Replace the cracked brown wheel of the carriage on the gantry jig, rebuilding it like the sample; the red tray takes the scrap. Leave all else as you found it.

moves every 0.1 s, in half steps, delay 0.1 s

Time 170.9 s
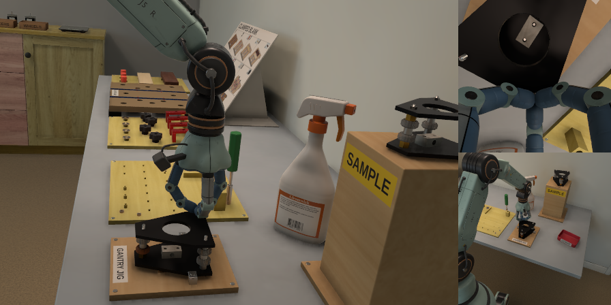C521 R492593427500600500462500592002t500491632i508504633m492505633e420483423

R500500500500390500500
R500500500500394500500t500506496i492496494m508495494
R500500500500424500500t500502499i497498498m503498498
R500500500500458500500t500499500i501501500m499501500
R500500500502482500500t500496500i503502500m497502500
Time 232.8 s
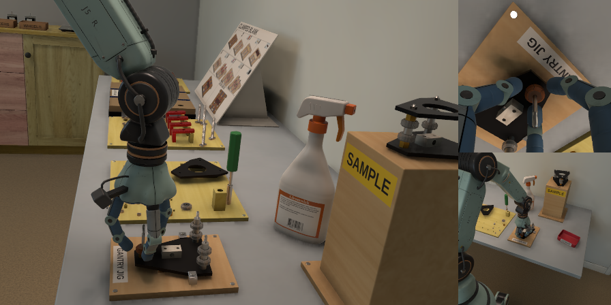C521 R472602412500600500455500589031t500476647i520512647m480512647e413477419

hold
Rt500505500i495497500m504497500
hold
Rt500505500m504497500
Rt500505500i495497500m505497500
Rt500505500i495497500m505498500
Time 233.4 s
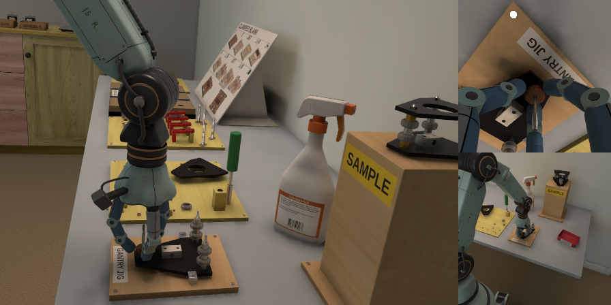C521 R472602412500600500455500589022t500481647i516510647m483509647e413477418

Rt500505500i497498500m501500500
Rt500502499i496497498m504498498
Rt500505497i492495495m509495495
Rt500503497i493496496m507495496
Ri494497497m506496497
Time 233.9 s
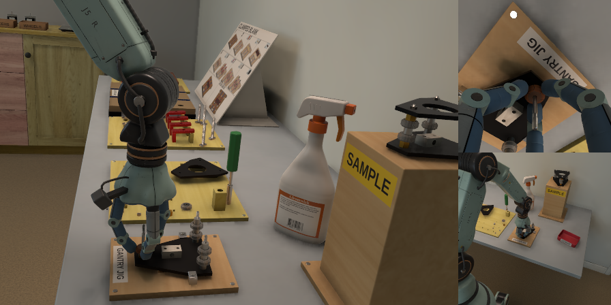C521 R472602412500600500455500589018t500483647i515508647m485509647e413477418

hold
Rm506497497
hold
hold
R500488500
R500476500
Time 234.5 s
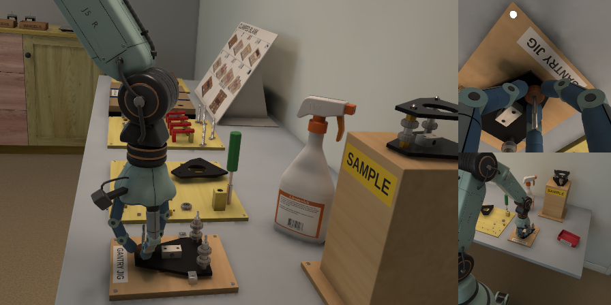C521 R472603412500600500455500589018t500483646i514508647m485508647e413477418

R500468500
R500466500
R500464500
R500464500
R500462500500498500500
